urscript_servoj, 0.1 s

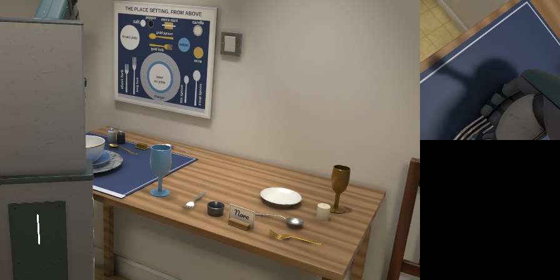R joints 11 52 105 24 27, 500 -59 29, -47 38 -80, 62 -50 -60, 25, tips 15 26 124, 21 67 125, 4 65 124. Torso joints 668. Base. Camera -1247 -108 583, 92 -27 -29, -27 -96 6
servoj([0.1987, 0.9003, 1.8265, 0.4146, 0.4755])
rq_move(189)
set_thumb([0.015, 0.026, 0.124])
set_index([0.021, 0.067, 0.125])
set_middle([0.004, 0.065, 0.124])
set_torso([0.668])
set_base([0.000, 0.000, 0.0000])

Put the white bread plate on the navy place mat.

servoj([0.1988, 0.9010, 1.8228, 0.4181, 0.4745])
rq_move(177)
set_thumb([0.015, 0.025, 0.124])
set_index([0.021, 0.068, 0.125])
set_middle([0.004, 0.072, 0.125])
set_base([0.000, 0.000, -0.0001])
